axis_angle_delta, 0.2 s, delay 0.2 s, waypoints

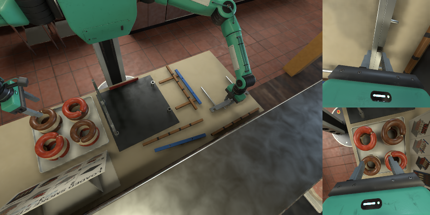R 391 -402 254, 0 26 -96, 100 2 1, 70. L 652 552 25, 1 0 -100, 100 2 1, 30. Base. Camera 885 -121 864, -39 27 -88, 45 89 7

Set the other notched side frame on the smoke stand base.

right position: 0.0 -0.1 0.0
left position: 0.4 -1.1 9.3; rotation: -0.87 -0.49 0.03 10.1; gripper: 0.0
base: 0.0 0.1 0.0
